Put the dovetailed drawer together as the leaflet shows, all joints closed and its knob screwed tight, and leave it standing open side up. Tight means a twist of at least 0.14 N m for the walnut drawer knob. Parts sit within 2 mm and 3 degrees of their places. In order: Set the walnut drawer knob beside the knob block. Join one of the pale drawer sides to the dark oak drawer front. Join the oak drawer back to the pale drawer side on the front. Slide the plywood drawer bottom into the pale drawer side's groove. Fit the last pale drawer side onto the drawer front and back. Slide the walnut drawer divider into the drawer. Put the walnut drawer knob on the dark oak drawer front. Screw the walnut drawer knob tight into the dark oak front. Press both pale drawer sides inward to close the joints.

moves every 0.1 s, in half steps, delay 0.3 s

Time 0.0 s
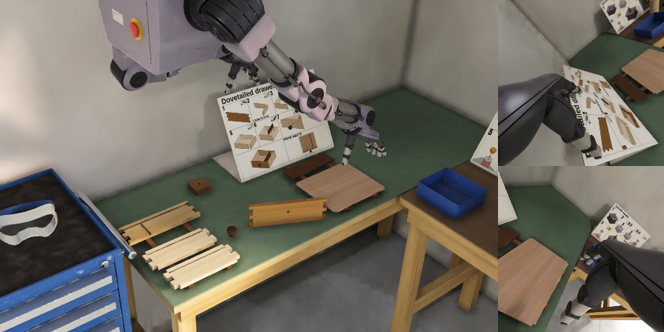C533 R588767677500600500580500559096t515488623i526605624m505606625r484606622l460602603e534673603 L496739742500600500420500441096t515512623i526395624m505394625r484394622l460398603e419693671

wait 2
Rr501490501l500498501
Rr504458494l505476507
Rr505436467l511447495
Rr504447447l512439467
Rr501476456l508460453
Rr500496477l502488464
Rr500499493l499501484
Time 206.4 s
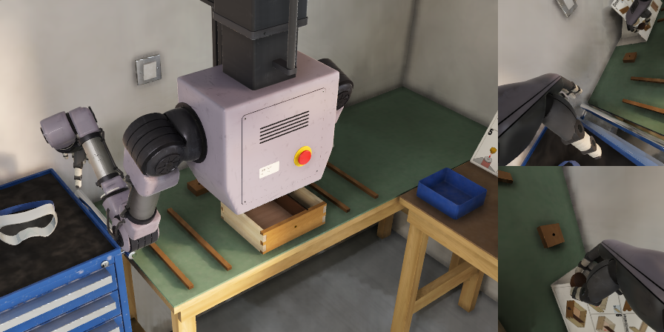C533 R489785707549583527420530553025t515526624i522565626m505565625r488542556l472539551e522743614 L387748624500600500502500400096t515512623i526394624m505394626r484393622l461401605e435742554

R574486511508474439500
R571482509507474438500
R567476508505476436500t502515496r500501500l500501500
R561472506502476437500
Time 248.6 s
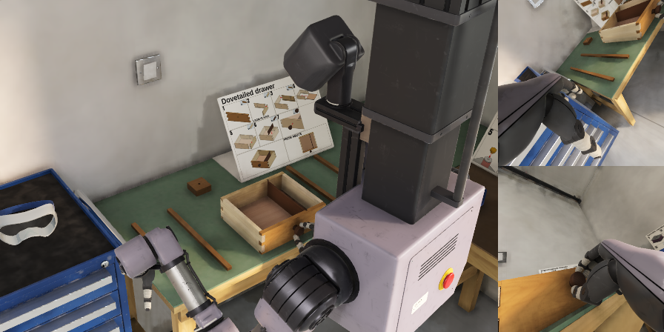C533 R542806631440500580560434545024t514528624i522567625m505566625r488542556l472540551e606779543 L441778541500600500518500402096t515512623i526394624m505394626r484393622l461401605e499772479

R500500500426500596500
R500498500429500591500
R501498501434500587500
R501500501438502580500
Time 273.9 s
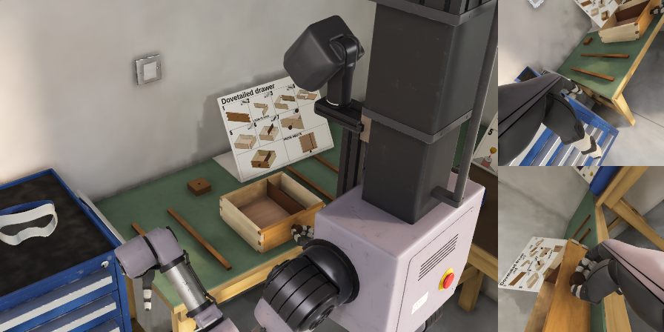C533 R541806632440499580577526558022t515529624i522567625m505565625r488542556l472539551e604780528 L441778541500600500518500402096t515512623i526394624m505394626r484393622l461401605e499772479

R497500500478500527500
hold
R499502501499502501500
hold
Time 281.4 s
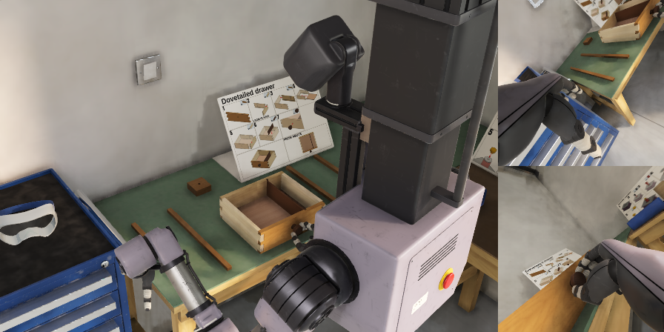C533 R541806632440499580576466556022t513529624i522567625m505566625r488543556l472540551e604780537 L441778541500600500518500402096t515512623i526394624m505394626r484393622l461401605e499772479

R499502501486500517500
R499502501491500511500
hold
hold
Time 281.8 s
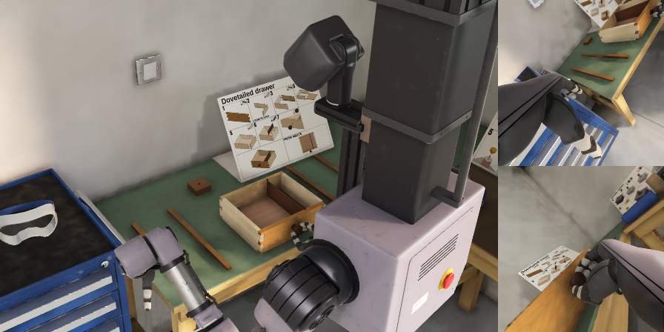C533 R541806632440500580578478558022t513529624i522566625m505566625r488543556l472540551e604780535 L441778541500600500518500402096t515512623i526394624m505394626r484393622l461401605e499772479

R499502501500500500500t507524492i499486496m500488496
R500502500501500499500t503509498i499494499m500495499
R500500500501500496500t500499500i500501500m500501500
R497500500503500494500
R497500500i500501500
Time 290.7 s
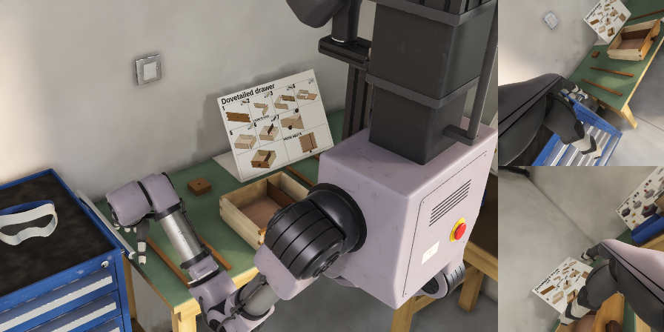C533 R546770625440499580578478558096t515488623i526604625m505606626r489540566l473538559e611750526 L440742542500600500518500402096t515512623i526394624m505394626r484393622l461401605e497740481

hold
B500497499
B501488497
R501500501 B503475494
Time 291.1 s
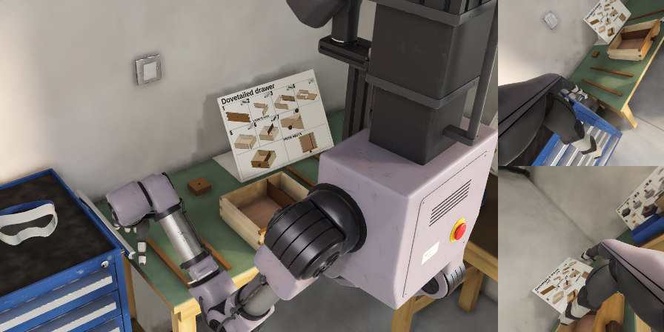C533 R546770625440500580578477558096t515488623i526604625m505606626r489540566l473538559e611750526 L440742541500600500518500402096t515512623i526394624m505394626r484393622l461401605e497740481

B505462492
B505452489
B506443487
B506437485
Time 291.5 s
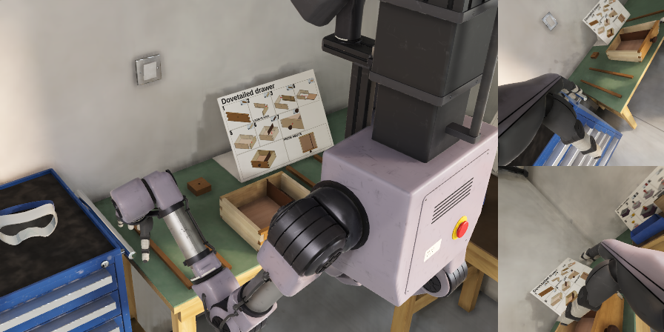C533 R551771629441500581579478557096t515487623i526604625m505606626r489540566l473538559e617750532 L445742547500600500517500401096t515512623i526394624m505394626r484393622l461401605e502740489

B507433484
B507431484
B507433484
B507436485
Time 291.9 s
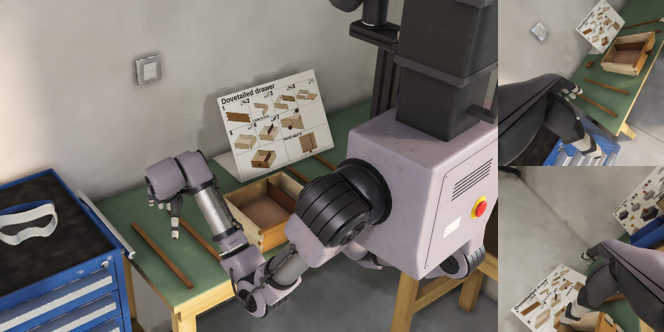C533 R569771646444500583581477555096t515487623i526604625m505606626r489540566l473538559e630750545 L460742567500600500513500401096t515512623i526394624m505394626r484393622l461401605e513740505

B506443487
B505452489
B504461491
B503473493
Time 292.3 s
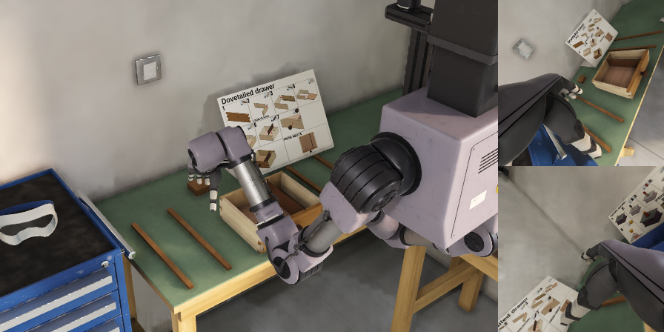C533 R594770668448500585583477551096t515487623i526604625m505606626r489540566l473538559e650750564 L482742594500600500509500400096t515512623i526394624m505394626r484393622l461401605e532740529

B502486497
hold
hold
hold
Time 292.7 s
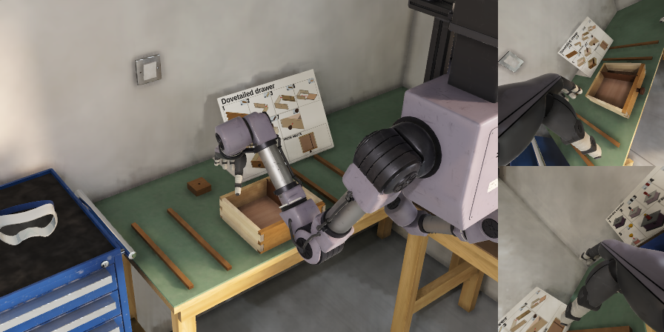C533 R610770681450499586584477549096t515487623i526604625m505606626r489540566l473538559e663750575 L496742610500600500506500400096t515512623i526394624m505394626r484393622l461401605e544740544

hold
hold
hold
hold
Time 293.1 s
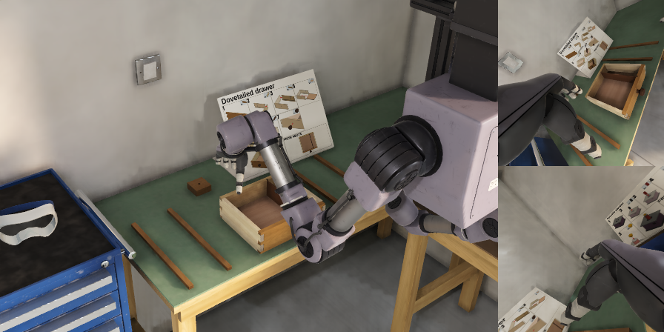C533 R610771681450500587584477549096t515487623i526604625m505606626r489540566l473538559e664750575 L496742610500600500506500400096t515512623i526394624m505394626r484393622l461401605e545740544

hold
R502500504499502507500 L496508507501496498500
R505498509499502517500 L492520516502490494500
R510496516498504532500 L486538533503482490500
R515496523495506545500 L482556545504474485500
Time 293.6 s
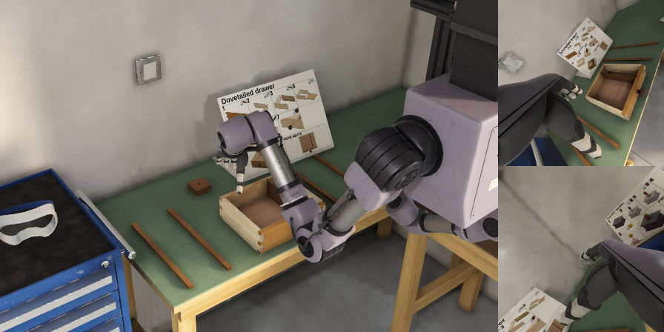C533 R610770681450499587584478549096t515487623i526604625m505606626r489540566l473538559e664750576 L496742611500600500506500400096t515512623i526394624m505394626r484393622l461401605e545740544

R518496528493510556500 L477574556507466482500
R520496529494512565500 L475586559508462481500
R518500528494512567500 L479594558508462481500
R518502528495512566500 L483598553510462482500
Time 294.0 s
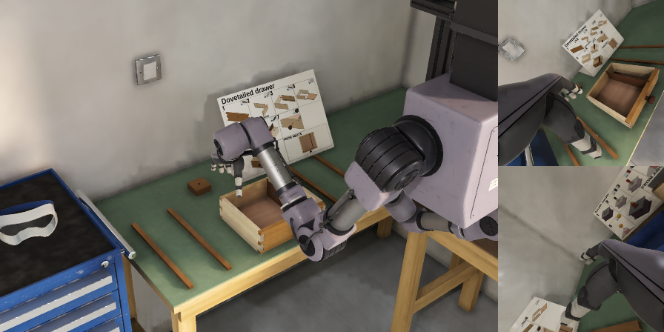C533 R613769686456487589589506545096t515487623i526604625m505606626r489540566l473538559e661750578 L492753619510599504524501403096t515512623i526394624m505394626r484393622l461401605e546740546

R518506525495514566500 L488600547508462484500
R518508522495516566500 L491602539507462485500
R516512521495516566500 L498592532506468487500
R515514520497518564500 L501576524505474491500
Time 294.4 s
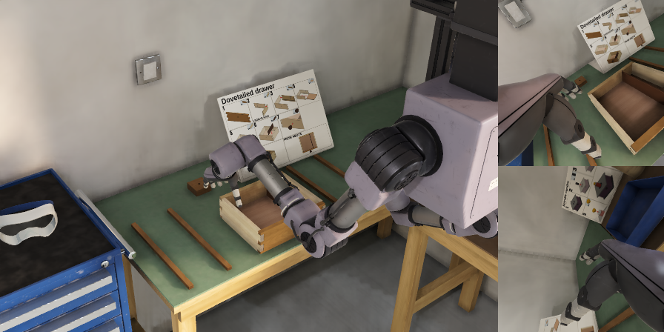C533 R618769691471474592582543538096t515487623i526604625m505606626r489540566l473538559e658750580 L489770630520597512546501411096t515512623i526394624m505394626r484393622l461401605e547739548

R510516519498520566500 L502558517505480494500
R509520518498520566500 L501538511504486495500
R506522515497520564500 L502518504
R503526513497520564500
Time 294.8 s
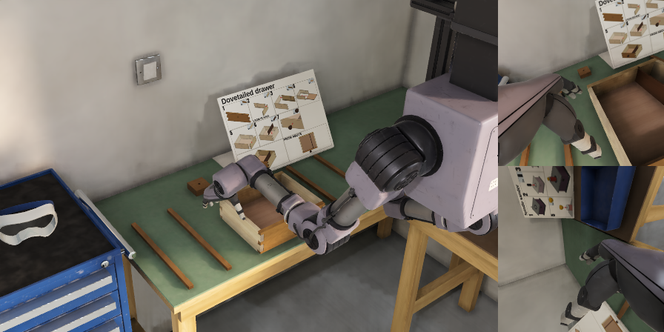C533 R622771695496468595557577529096t515487623i526604625m505606626r489540566l473538559e654750583 L489788636526595519563499422096t515512623i526394624m505394626r484393622l461401605e548739550

R497526510498522563500 L500502500
R495528509497524564500
R492528506495524563500
R488530506494524562500
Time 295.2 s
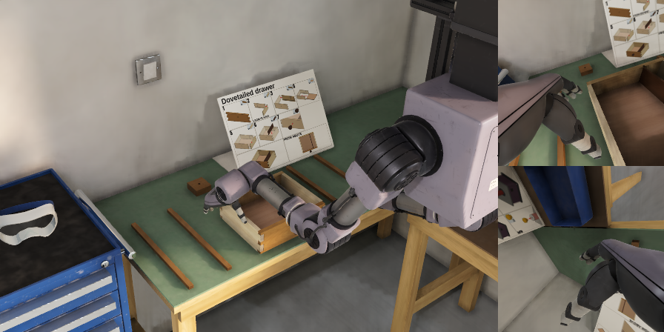C533 R624777698527474593516596522096t515487623i526604625m505606626r489540566l473538559e648750587 L489791637527594522566499425096t515512623i526394624m505394626r484393622l461401605e549738550

R483530502494526562500
R479530501495528560500
R474530500493528559500
R467530499492530561500
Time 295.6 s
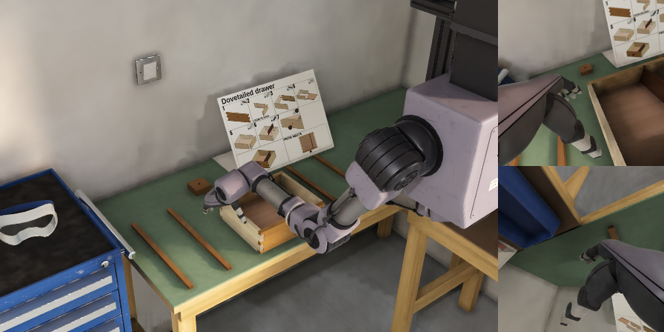C533 R623783699548491587481596520096t515487623i526604625m505606626r489540566l473538559e645749589 L489791637527594522566499425096t515512623i526394624m505394626r484393622l461401605e549738550

R464528497492530561500
R460526496490530559500
R457526493489530558500
R451522494487532557500
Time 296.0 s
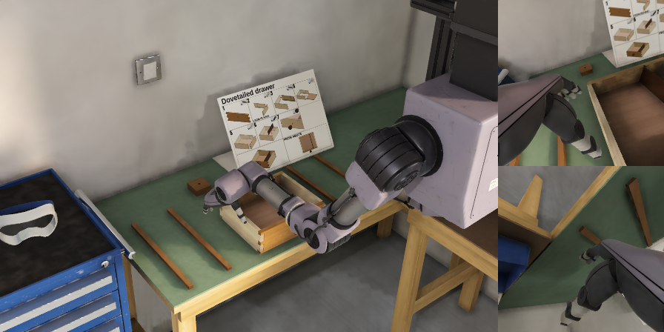C533 R618790698563518576447581524096t515487623i526604625m505606626r489540566l473538559e641748592 L489791637527594522566499425096t515512623i526394624m505394626r484393622l461401605e549738550

R445520491487532557500
R442518492486532555500
R440514488483532556500
R438510488481532554500
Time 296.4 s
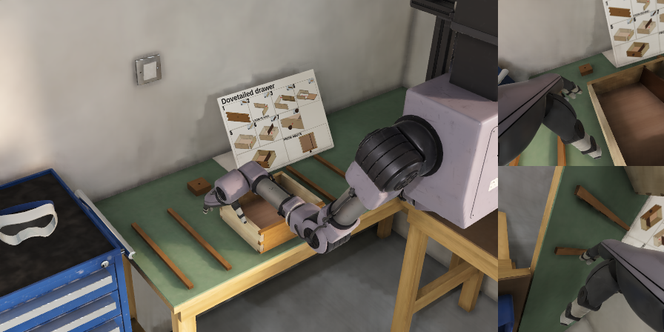C533 R609796696564550558425557534096t515487623i526604625m505606626r489540566l473538559e637747595 L489791637527594522566499425096t515512623i526394624m505394626r484393622l461401605e549738550

R433504487480532553500
R432502488478532552500
R428496487478534552500
R426492486477534551500
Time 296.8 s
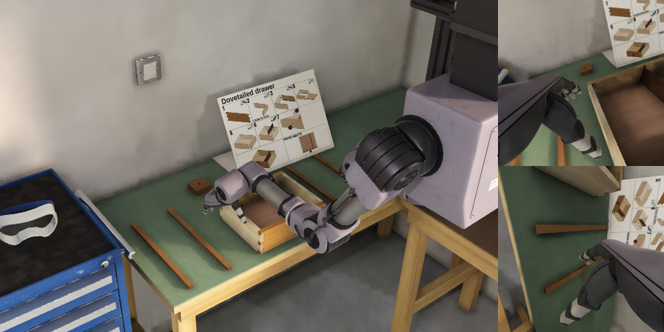C533 R595800693550578538417530548096t515487623i526604625m505606626r489540566l473538559e633746597 L489791637527594522566499425096t515512623i526394624m505394626r484393622l461401605e549738550

R425486485475532549500
R426484486471530548500
R423476486470530550500
R422472485468530549500
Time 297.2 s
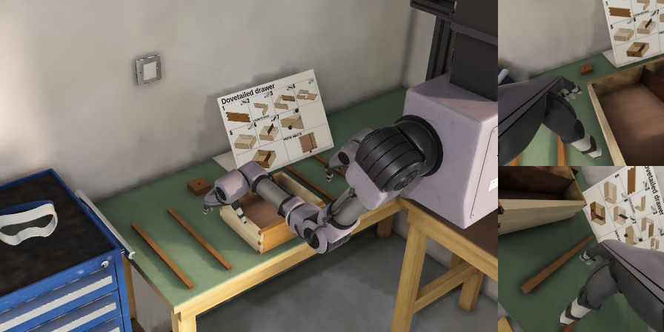C533 R579800690525596515424510564096t515487623i526604625m505606626r489540566l473538559e629744600 L489791637527594522566499425096t515512623i526394624m505394626r484393622l461401605e549738550

R426470483469528544500
R435472485471526538500
R452478489477518528500
R469484493485512519500
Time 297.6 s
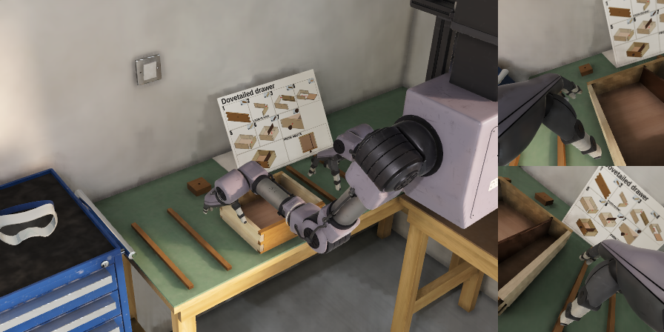C533 R562795686491599492438501578096t515487623i526604625m505606626r489540566l473538559e626742603 L489791637527594522566499425096t515512623i526394624m505394626r484393622l461401605e549738550

R484492497
hold
hold
hold
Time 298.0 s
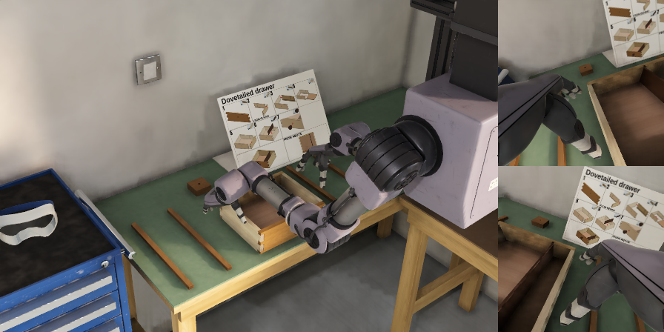C533 R552791684472594481447502585096t515487623i526604625m505606626r489540566l473538559e623740605 L489791637527594522566499425096t515512623i526394624m505394626r484393622l461401605e549738550

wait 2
R500504500 L500504500
R498526499 L504526501
R495550496 L507550501500498500500
R494568495500498500500 L510568503
R494572495 L510572503
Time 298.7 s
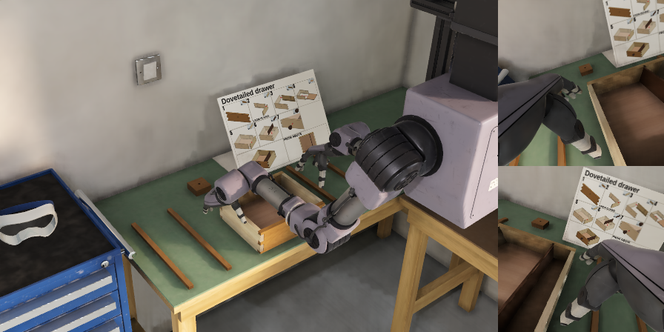C533 R552791684472594481447502585096t515487623i526604625m505606626r489540566l473538559e623740605 L489792637527594522566499425096t515512623i526394624m505394626r484393622l461401605e549738551

R492558494 L511556506500498500500
R491538492502500501500 L511534506
R489518491 L509514508
R491506492 L508504506
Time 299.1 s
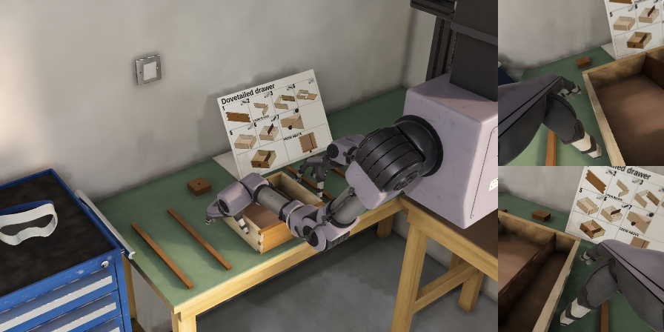C533 R551803683472594480446502584096t515487623i526604625m505606626r489540566l473538559e622739607 L491803637527594522567498426096t515512623i526394624m505394626r484393622l461401605e548737552

R491500492 L509500508
R492500494 L509500508t501501500
R494500495 L508500506
R495500496i500502499
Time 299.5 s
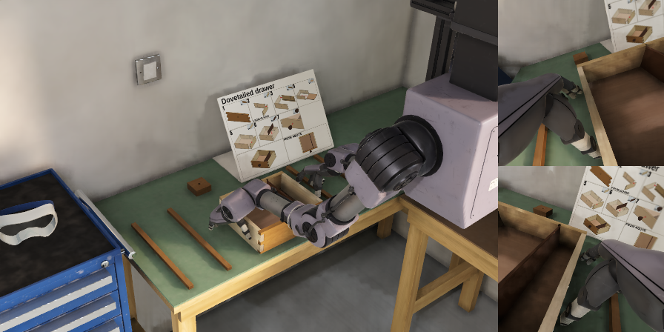C533 R549808681472594481446501584096t515487623i526604625m505606626r489540566l473538559e620738607 L493808639526594522567498426096t514512623i526394624m505394626r484393622l461401605e548736554

R497500497 Lt503500500
R498500499 L500502500
R502500501i500503499 L497502497t504500500
R503500503i500504499 L497500495
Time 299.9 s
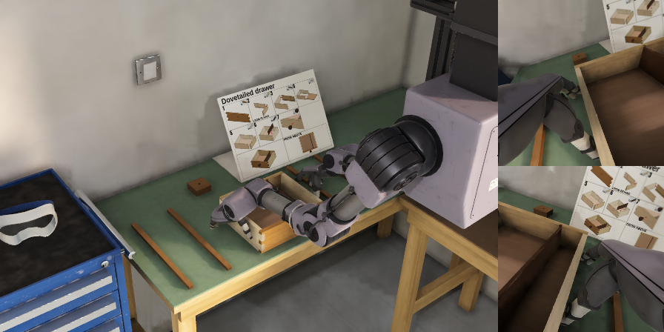C533 R548808681472594481447501585096t515487623i526604625m505606626r489540566l473538559e620738607 L494808640526594522567498426096t513512623i526395624m505394626r484393622l461401605e549736554

R506500505 L495500493
R508500506i500503499 L494500495
R506500505i500501500 L494500498
R503500503i500499500 Lt499500500
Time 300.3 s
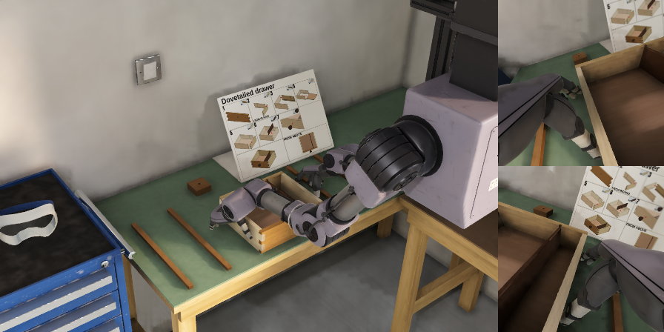C533 R549808681472594481447501585096t515487623i526605625m505606626r489540566l473538559e620738607 L493808639526594522567498426096t515512623i526395624m505394626r484393622l461401605e548736554

Ri500498501 Lt498500500
hold
hold
hold
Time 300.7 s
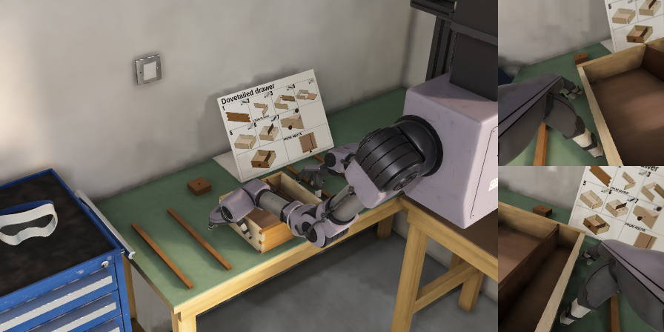C533 R550808682472594481446501584096t515487623i526606624m505606626r489540566l473538559e620738608 L492808638526594522567498426096t516512623i526395624m505394626r484393622l461401605e548736554

hold
R502496501 L498494499
R502488501 L495484496
R504474501 L494462495
R506460502 L494440495
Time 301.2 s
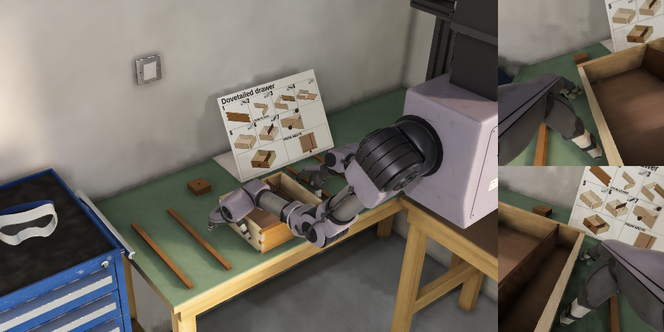C533 R550808682472594481446501584096t515487623i526606624m505606626r489540566l473538559e621738608 L492807638526594522567498426096t515512623i526395624m505394626r484393622l461401605e548737553

R506440505 L489416494
R509426508 L483404489500502500500
R514418511 L473404483
R521418515 L468416479500502500500
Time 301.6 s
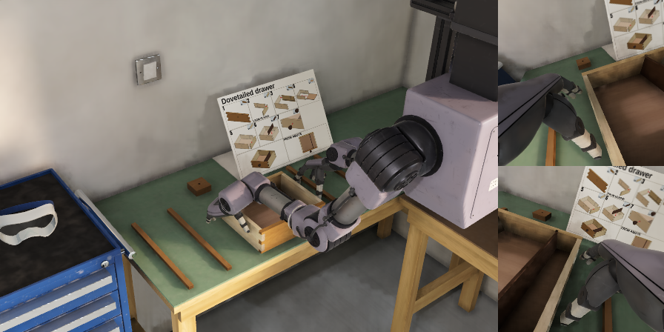C533 R551800683472594481447501585096t515487623i526606624m505606626r489540566l473538559e622739605 L491796637526594522568498426096t515512623i526395624m505394626r484393622l461401605e550739551

R526424519500502500500 L473438483
R526438519 L480460489
R521458515 L491482495
R515472510 L497492497
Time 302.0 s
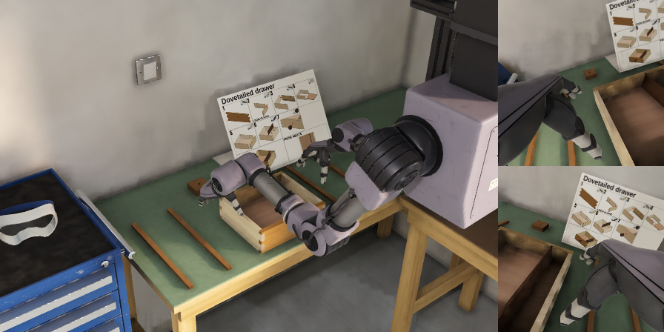C533 R554785685472594481447501585096t515487623i526606624m505606626r489540566l473538559e624740605 L486780634526594522567499426096t515512623i526395624m505394626r484393622l461401605e548739549

R506486505
R502496501
hold
hold
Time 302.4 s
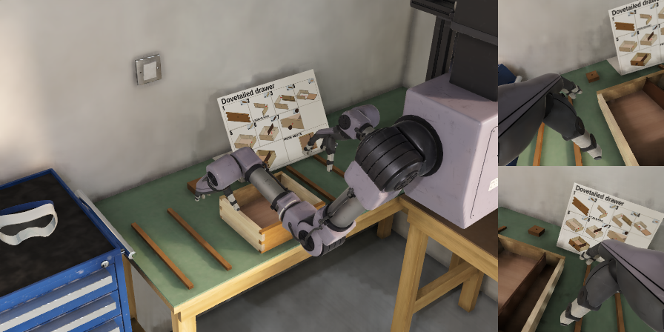C533 R558777688472594482447501585096t515487623i526606624m505606626r489540566l473538559e626741607 L484776633526594522567499425096t515512623i526395624m505394626r484393622l461400604e545739548

hold
R500500500
hold
hold
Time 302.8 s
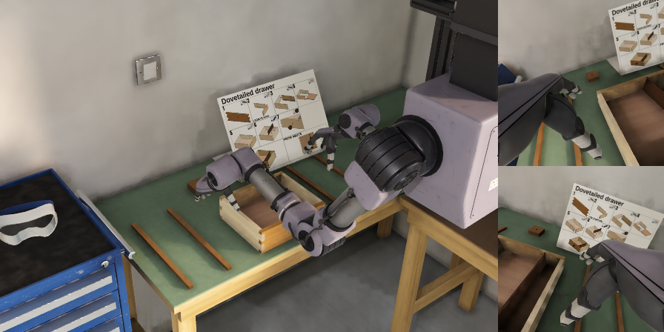C533 R558777688472594481447501585096t515487623i526606624m505606626r489540566l473538559e626741607 L484777633526594522567499425096t515512623i526395624m505394626r484393622l461400604e545739548

hold
hold
hold
hold
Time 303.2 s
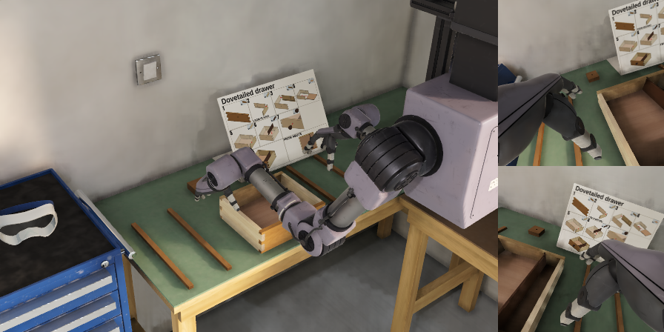C533 R558777688472594481447501585096t515487623i526606624m505606626r489540566l473538559e626741607 L484777633526594522567499425096t515512623i526395624m505394626r484393622l461400604e545739548

done
